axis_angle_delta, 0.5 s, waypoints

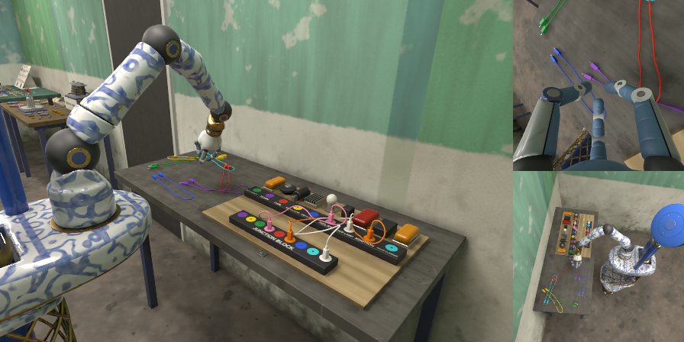R 559 197 131, 6 55 -83, 16 -83 -54, 23, tips 0 -20 147, 17 9 147, -17 10 146. Base. Camera -144 -814 558, 65 66 -37, 71 -70 1

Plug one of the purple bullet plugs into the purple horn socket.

position: -0.2 4.9 -7.0; rotation: 0.61 0.70 -0.36 10.7; gripper: 2.3; thumb: 0.0 0.0 0.0; index: 0.0 0.0 0.0; middle: 0.0 -0.1 0.0
base: 0.0 0.0 0.0
